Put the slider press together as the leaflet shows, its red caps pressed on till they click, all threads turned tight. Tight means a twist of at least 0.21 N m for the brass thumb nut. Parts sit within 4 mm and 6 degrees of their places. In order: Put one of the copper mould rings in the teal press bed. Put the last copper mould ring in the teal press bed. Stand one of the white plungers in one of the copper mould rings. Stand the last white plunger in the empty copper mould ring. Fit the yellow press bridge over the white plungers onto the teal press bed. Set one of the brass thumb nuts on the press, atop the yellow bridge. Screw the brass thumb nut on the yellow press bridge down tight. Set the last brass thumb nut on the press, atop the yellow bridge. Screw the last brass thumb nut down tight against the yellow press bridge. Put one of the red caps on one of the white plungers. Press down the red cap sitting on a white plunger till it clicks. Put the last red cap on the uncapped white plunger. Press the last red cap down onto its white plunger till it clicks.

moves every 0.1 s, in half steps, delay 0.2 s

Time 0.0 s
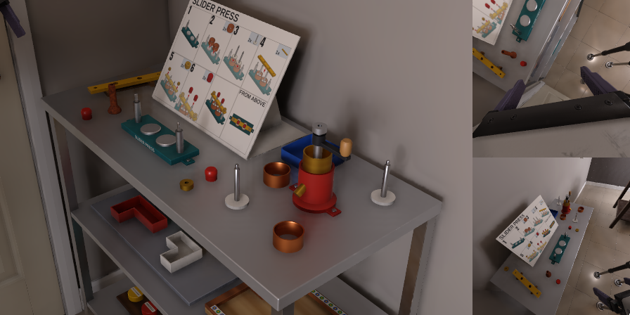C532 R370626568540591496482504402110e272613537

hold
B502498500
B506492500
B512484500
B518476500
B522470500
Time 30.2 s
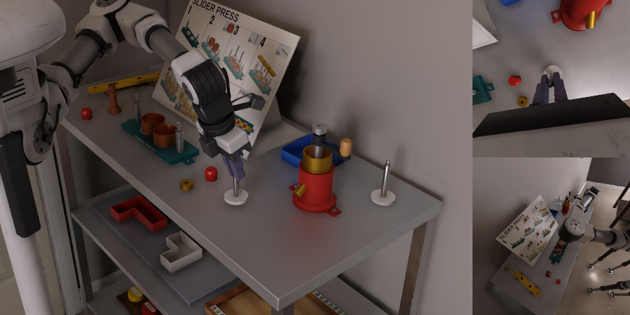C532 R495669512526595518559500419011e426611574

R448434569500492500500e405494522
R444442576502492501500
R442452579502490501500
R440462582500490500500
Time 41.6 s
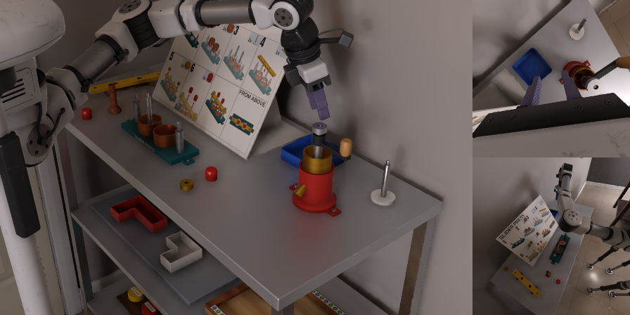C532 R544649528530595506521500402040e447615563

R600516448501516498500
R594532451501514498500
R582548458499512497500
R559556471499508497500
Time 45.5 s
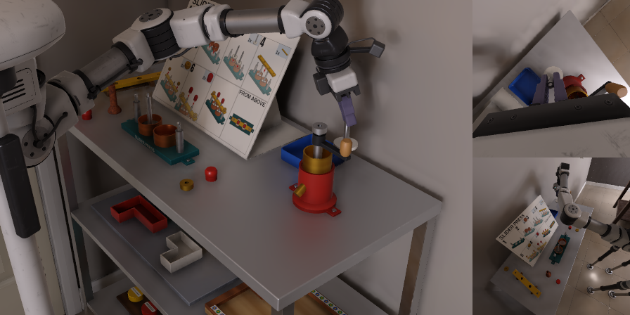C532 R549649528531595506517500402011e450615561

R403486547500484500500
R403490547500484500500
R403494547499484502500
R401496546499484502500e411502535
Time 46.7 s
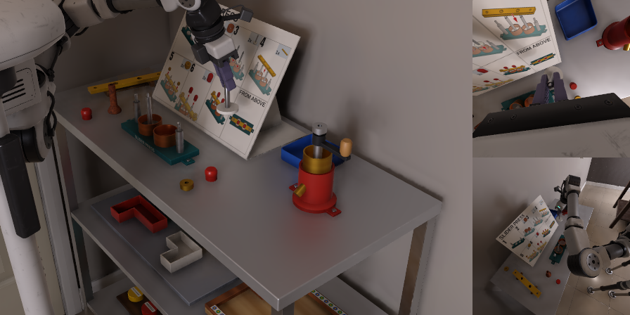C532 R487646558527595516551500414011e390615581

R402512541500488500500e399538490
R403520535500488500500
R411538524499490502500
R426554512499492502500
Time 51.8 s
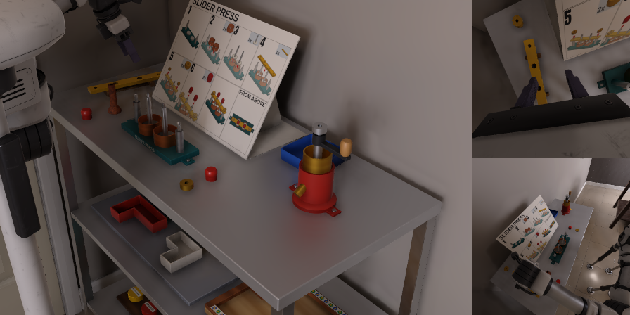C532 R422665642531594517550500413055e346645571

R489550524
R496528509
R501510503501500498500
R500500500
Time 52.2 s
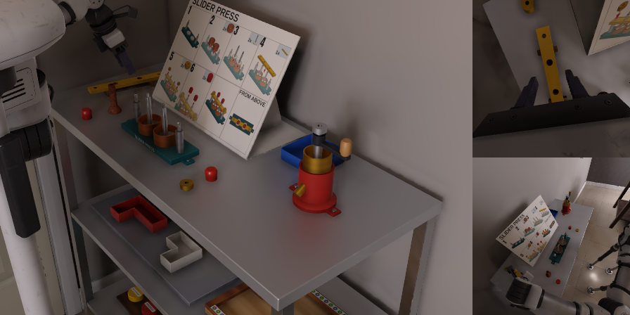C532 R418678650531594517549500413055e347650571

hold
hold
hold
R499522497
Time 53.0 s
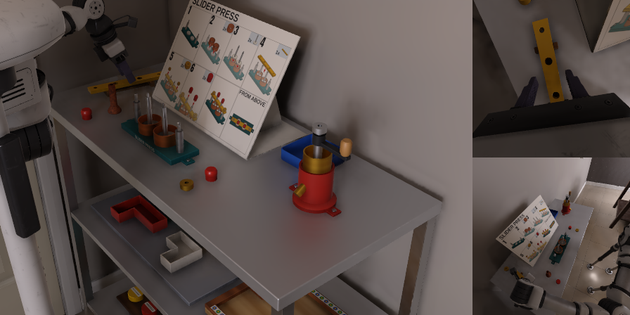C532 R418685650532593517548500412055e346654570

R500508500
hold
R500500500500500500460
R500500500500500500460
R500500500500500500460
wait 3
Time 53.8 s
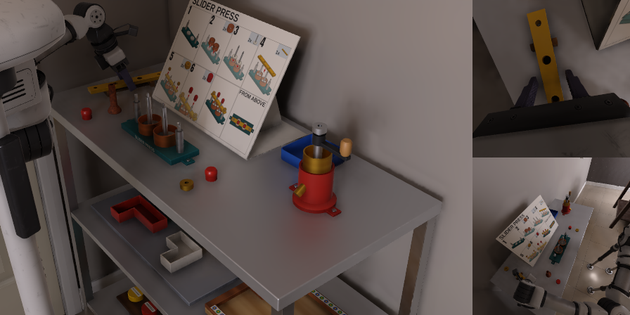C532 R418688650532593517548500412055e346657569

R500500500500500500460
R500500500500500500470
hold
hold
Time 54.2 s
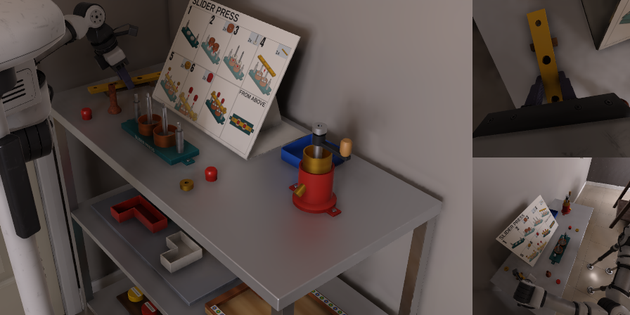C532 R418688650532593517548500412029e346657569

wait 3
R503470492500498500500
R506438483500492500500
R510418466500480500500
R516418449499466502500
R522422436499454502500
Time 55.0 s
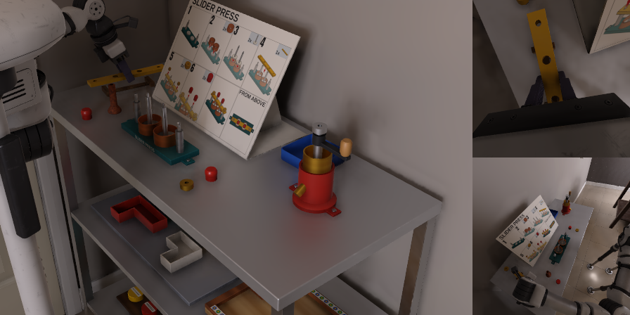C532 R419678646530593520555500416029e345652569

R526428431500446500500
R527440425498440499500e496462502
R531450418497436501500e507464507
R536460414497432501500e512440508
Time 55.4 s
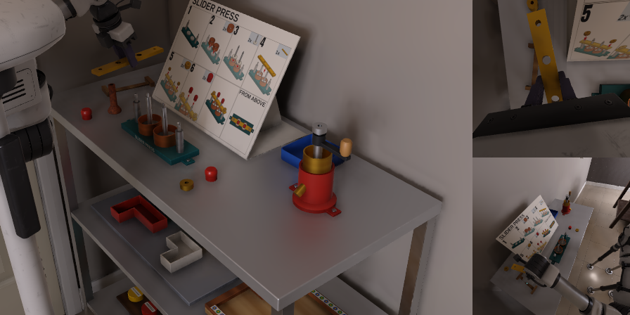C532 R424662631520593530582500443029e342643568

R537464412498430499500e514394500
R535472408497428501500e524378496
R536474407497428501500e539374494
R540478405497432501500e552396500
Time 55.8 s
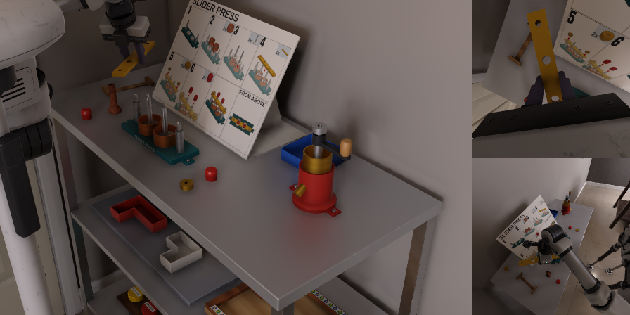C532 R432654613503593536600500491029e345624568

R538482403499434502500
R538488403499438502500
R540496405500444500500
R539512406498454499500e567472514
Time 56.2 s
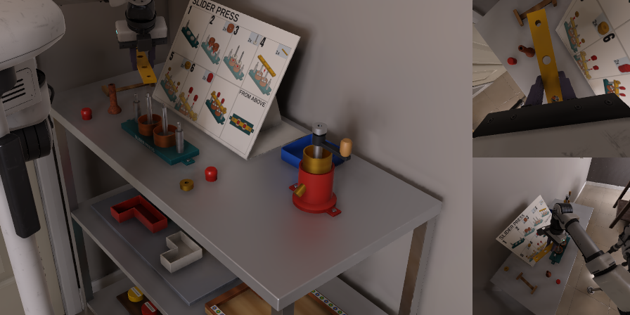C532 R440651592486593534592500538029e358605569

R533528416498462499500e560498522
R521540445497478501500e541512522
R512542474e522516514
R504526491
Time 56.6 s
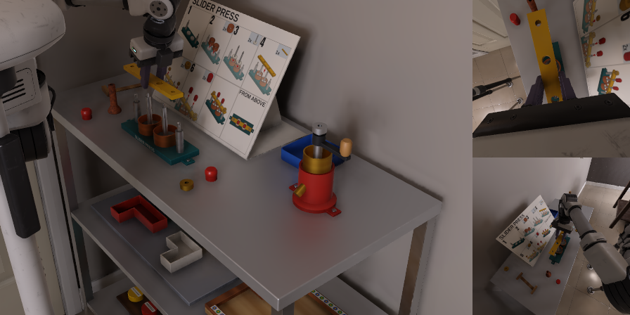C532 R447656576478593529579500562029e370603573

R502508497
hold
hold
hold
hold
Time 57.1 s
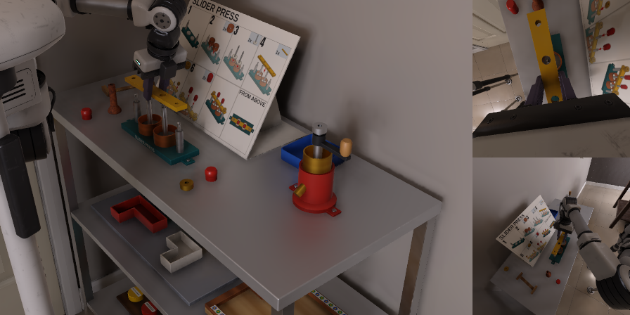C532 R447659574478593528579500562029e371604574

hold
R499508502503500502500
R501518503
R502528501503500502500
R501534498
R501538498
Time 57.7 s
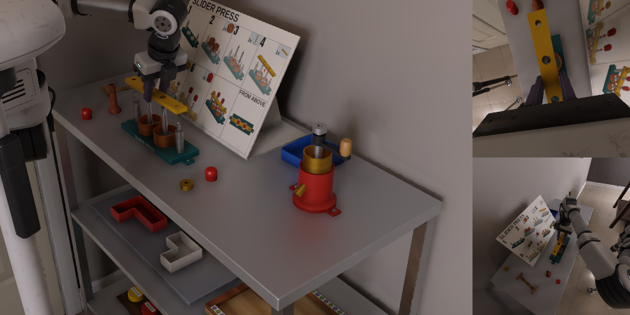C532 R448662575477593529579500562029e372605574

R500536500
R500536500
R500532500
R500520500
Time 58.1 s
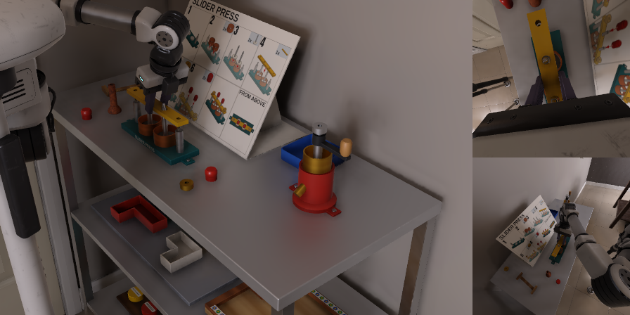C532 R448670575476592530579500562029e373608576

hold
hold
R500502500500500500516
hold
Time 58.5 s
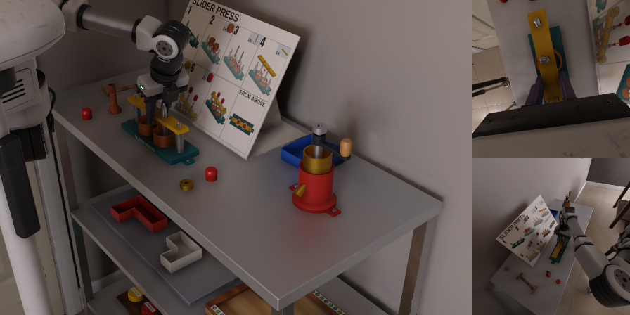C532 R448673575477592530579499562029e373609576

hold
hold
hold
hold
hold
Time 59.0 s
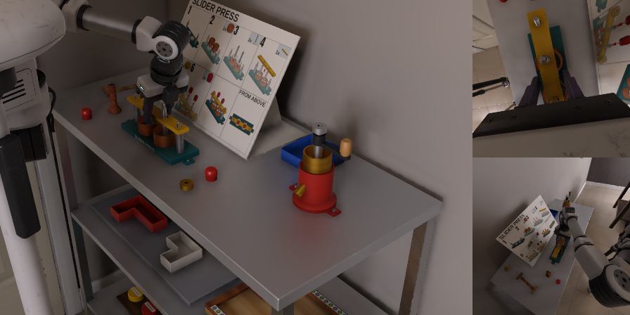C532 R448674575477592530579500562045e373609576

R500500500
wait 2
R500474500
R501448498
R507428485498504499500e505474489
R516424468497508501503e513472491
R528442442497518501500e531474496
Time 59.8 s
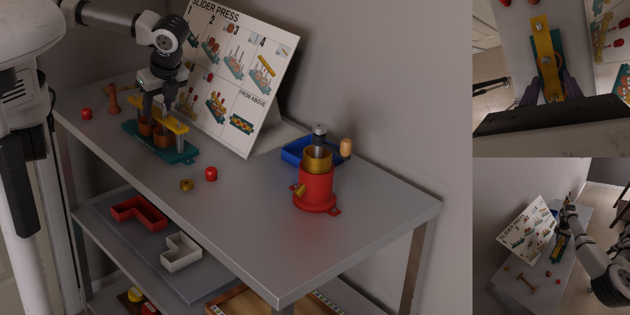C532 R448666574477592530579500562045e373605575

R538468420498528499500
R541496407497534498500
R540514405495538497500
R538526403494542498500
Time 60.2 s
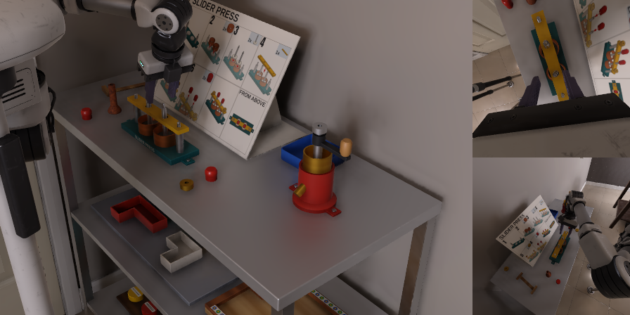C532 R454656560483593532588500548048e381600574

R537534405494542498500e573512512
R535544408494540498500e579518510
R531552415494538498500e578518505
R525562424496532500500e577518502
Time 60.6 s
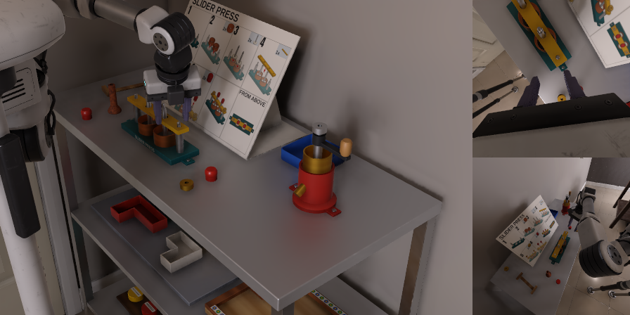C532 R463662540494594532598500520048e397602576

R522566433496526500500e575524501
R515560455496516500500
R508548477
R501526491500502500500
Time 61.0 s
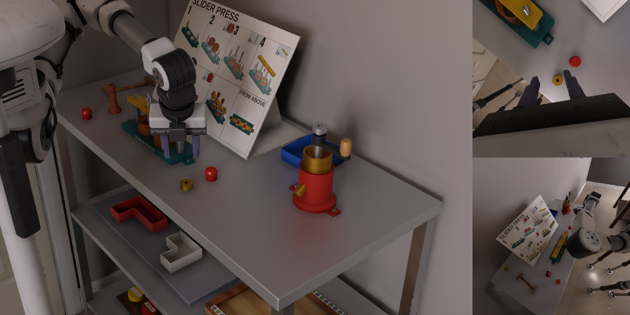C532 R468675524501595530600500498048e412606576

hold
R500500500
hold
hold
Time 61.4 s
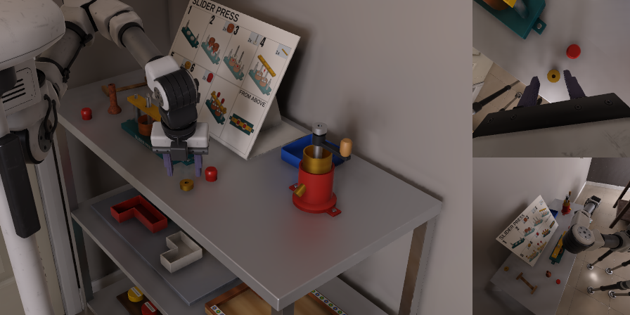C532 R469680522501595530600500496048e414607576

R501518498
R504536498
R504540498
R501534498
R498520499
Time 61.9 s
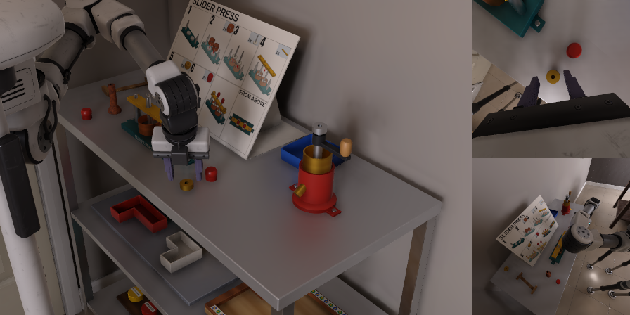C532 R469685522501595530600500496048e417610576

hold
hold
R500500500498500499460
R500500500500500500460
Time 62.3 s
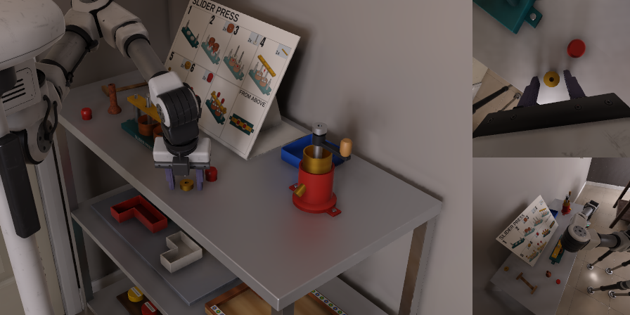C532 R469688522501595530600500496048e418611577

R500500500500500500460
R500500500500500500460
R500500500500500500470
hold
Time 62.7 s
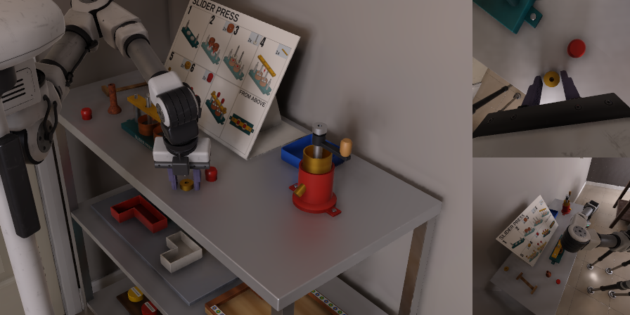C532 R469688522501595530600500496027e417611577

hold
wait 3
R498468506500502500500
R497436515500506500500
R493416529500512500500
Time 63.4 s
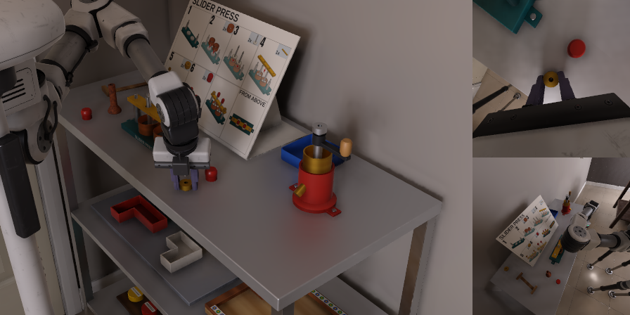C532 R469688522501595530600500496027e416610577

R490410541500520500500e419486507
R489412555500526500500e410502511
R489418565500530500500
R487430575500532500500
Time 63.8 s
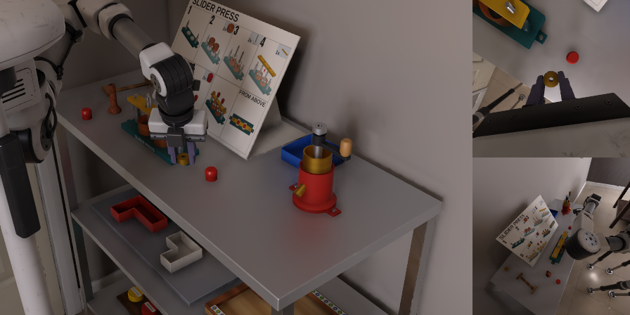C532 R467670529505596529599500485027e400606578

R486446584501530498500
R486478588501524498500
R486506584500518500500
R490530556502512501500
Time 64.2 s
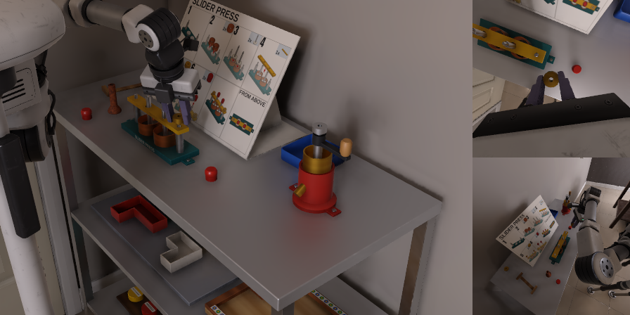C532 R465656545511596527593499464027e381613579

R496538524
R500526504
R500510500
hold
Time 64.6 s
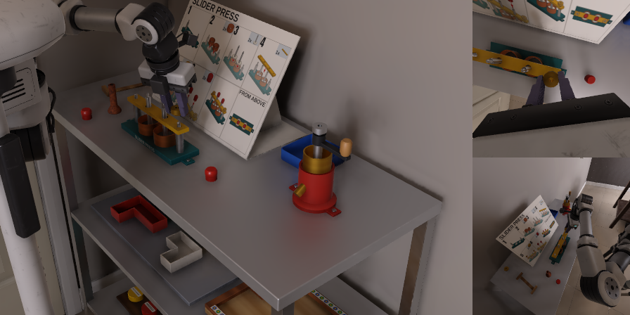C532 R463662555513595527590500457027e375619580

hold
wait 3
R501508498
R501518498
R500524500
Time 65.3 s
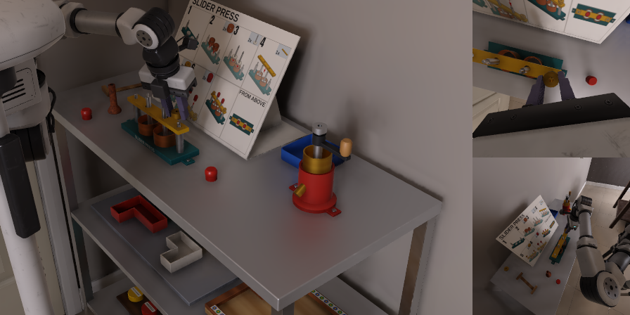C532 R463663555513595527590500457027e375620580

R500524500
R500514500
hold
hold
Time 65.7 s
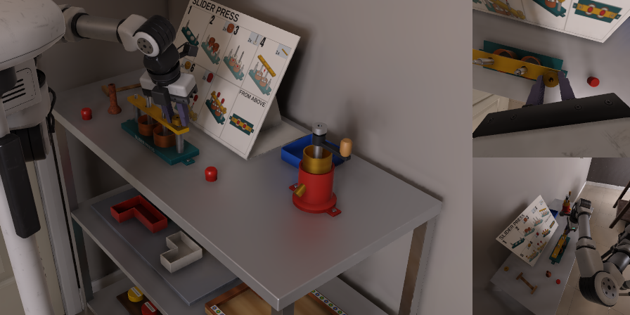C532 R463667555513595527590500457027e375621581

R500502500
R498500499499500502511
hold
hold
R498500499500500500500
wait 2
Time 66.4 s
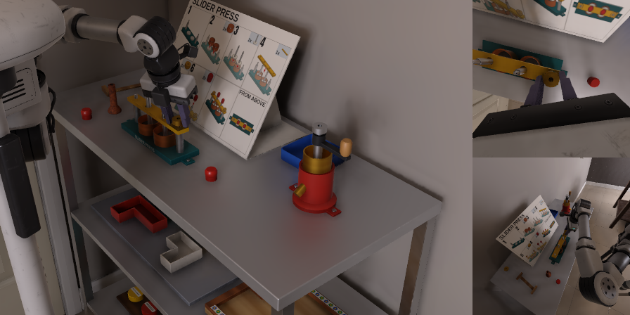C532 R463667555513595527590500457038e375621581

R500500500497494501500
R500500500488468504500e517498504
R500500500478440508500
R500500500472426506500
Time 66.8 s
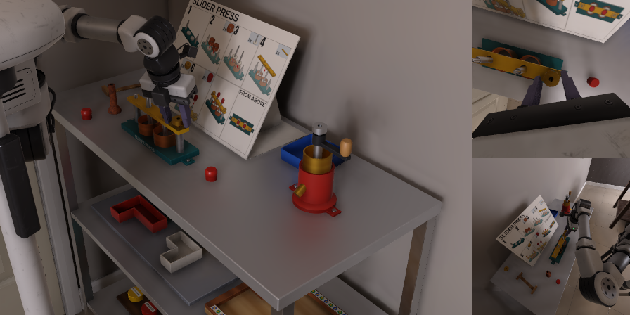C532 R463667555509596525594499466038e376621581

R500498500470422502500
R498498499472430499500
R500500500478442498483e484516502
R500500500488466497500
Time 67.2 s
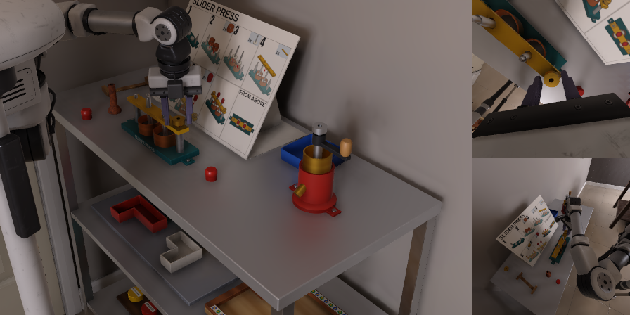C532 R463667555499600506598500520038e378620581

hold
hold
hold
hold
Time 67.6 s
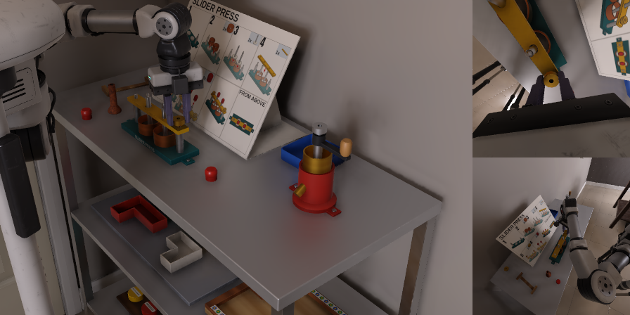C532 R463667555500600500594500534027e376622581

hold
R499500497500500500490
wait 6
R498500499500536500500
R498500499500572500500e505514503
R499500497500596500500e502502501
R499500497501608498500e499506502
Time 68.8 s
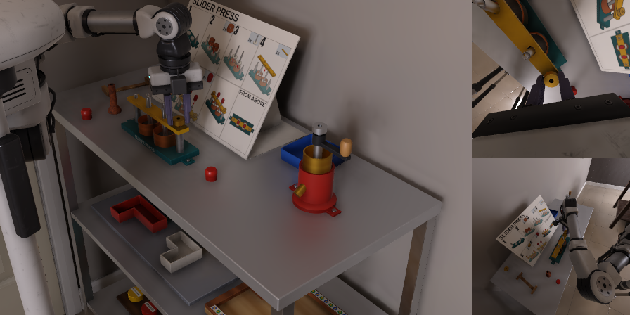C532 R463667555500600500599500510027e377624582

R499500497501614498500e497492498
R498500499499616497500
R498500499498614499500e496498500
R498500499498614499500e498498499
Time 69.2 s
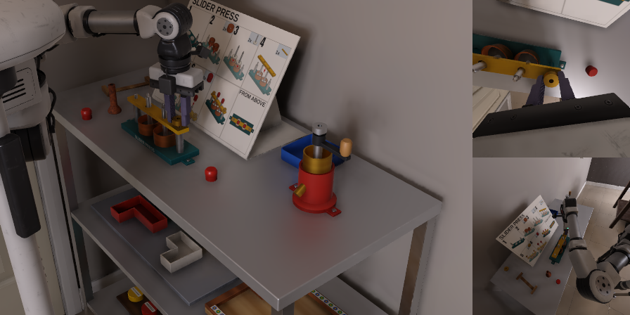C532 R463667555500600501577500436027e377624582

R498500499499614497500e498502499
R498500499498616499500e496500500
R498500499498616499500
R497500501498614499500e497506501
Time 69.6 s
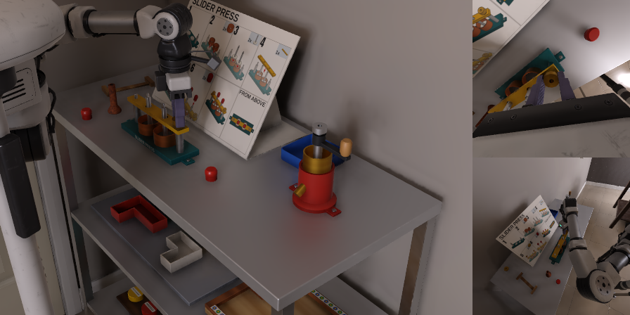C532 R463667555500600500504500400027e377623581

R497500501498614499500e496500500
R497500501498614499500e497504501
R497500501498614499500e496498500
R497500501499614497500
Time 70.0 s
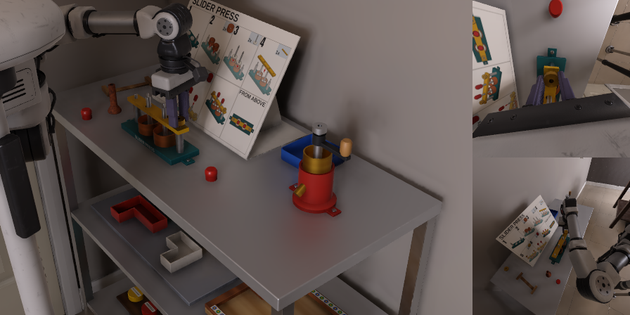C532 R463667555500600500428500430027e377624582

R497500501501614498500e497496498
R499500502501614498500e498498499
R499500502501612498500e498496499
R499500502501612498500e497502501
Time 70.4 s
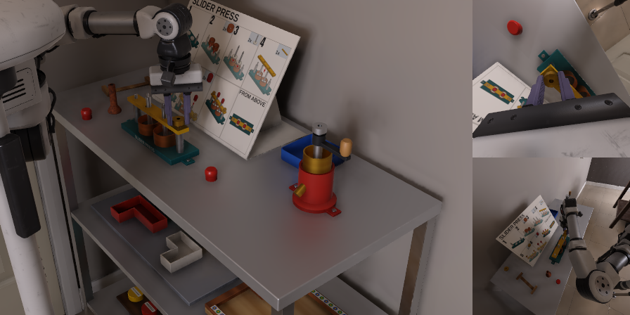C532 R463667555500600500400500506027e377624582

R499500502499612497500e497506501
R499500502499614497500e494498498
R499500502499614497500
R500500500499610497500e504524505
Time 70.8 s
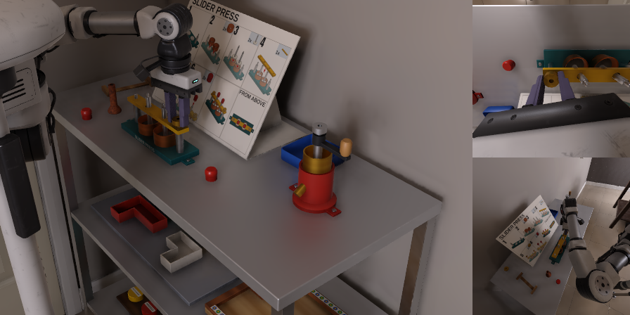C532 R463667555499600500437499578027e377623582

R500500500499592497500
R500500500499570497500
R500500500498538499500
R500500500498514499500
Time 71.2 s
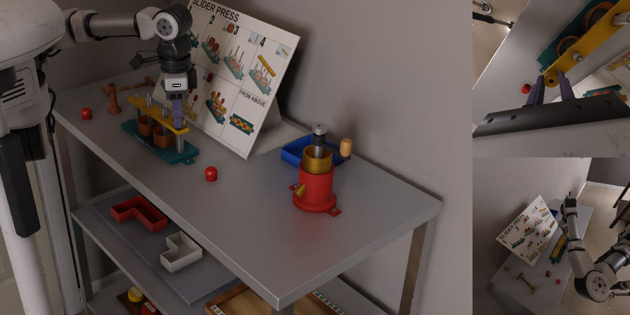C532 R463668555499600500500500600027e378628583

hold
hold
R500500500498500499511
hold
hold
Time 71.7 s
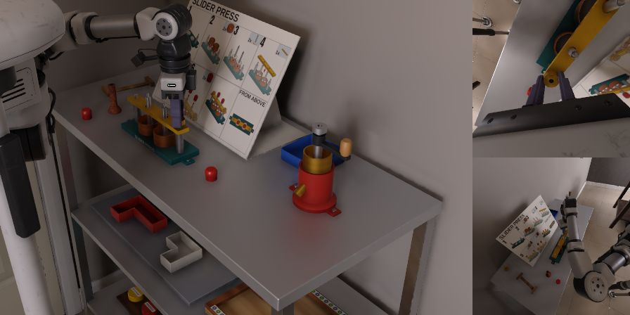C532 R463668555500600500506500600027e378629583

hold
R500500500500494500500
R500500500500464500500
R500500500500432500500
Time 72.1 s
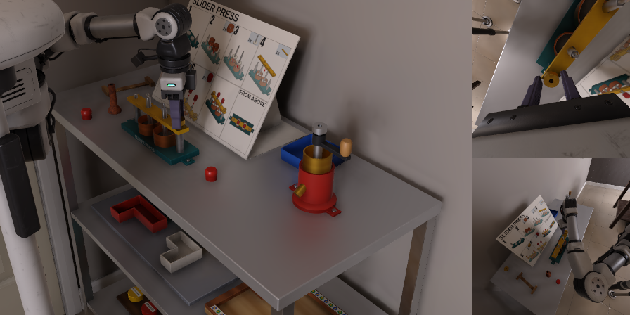C532 R463668555500600500504500600038e378629583

R500500500499408502500
R500500500499394502500
R500500500499388502500
R500500500499388502500
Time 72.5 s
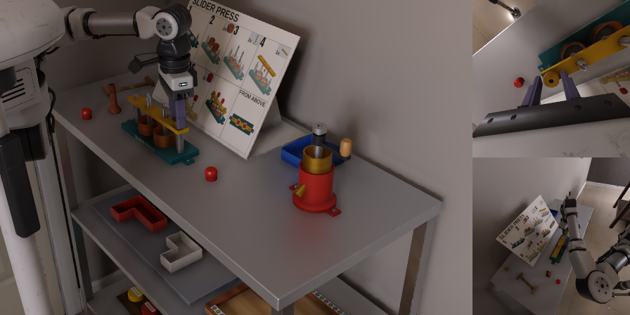C532 R463668555500600500445500584038e377623581

R500500500502388501500
R500500500502388501500
R501500498500388500500
R500500500499388502500e497482493
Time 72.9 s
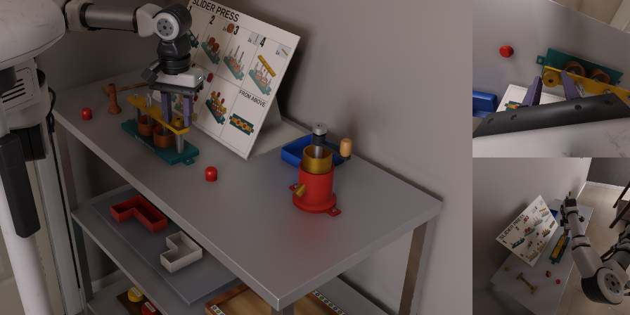C532 R463668555500600500401500516038e375614578

R500500500499388502500e498490496
R500500500500388500500e497504501
R500498500500388500500e497496498
R500498500500388500500e499506502
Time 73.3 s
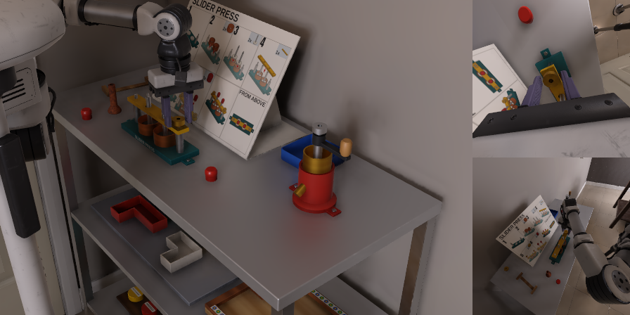C532 R463668555500600500421500439038e374611577

R500500500499388502500e498496499
R500502500499388502500e501506503
R500500500502388501500e501496498
R500500500502388501500e502504501
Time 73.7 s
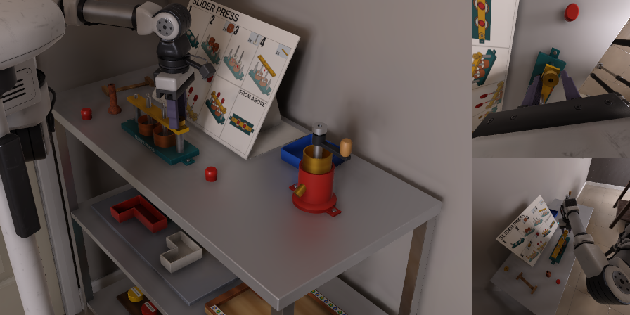C532 R463668555500600500492500400038e374611577

R500500500499388502500e499494497
R500500500499388502500e501506503
R500500500500388500500e498498499
R500500500500388500500e502506501
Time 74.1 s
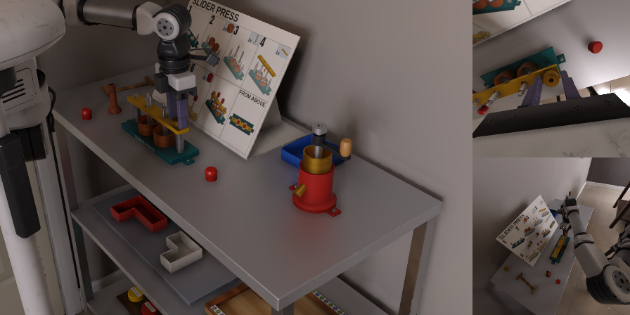C532 R463668555500600500568500426038e374611577

R500500500499388502500e501496498
R500500500499388502500e503506502
R500500500501386503500e501494498
R500500500502390501500e502504501
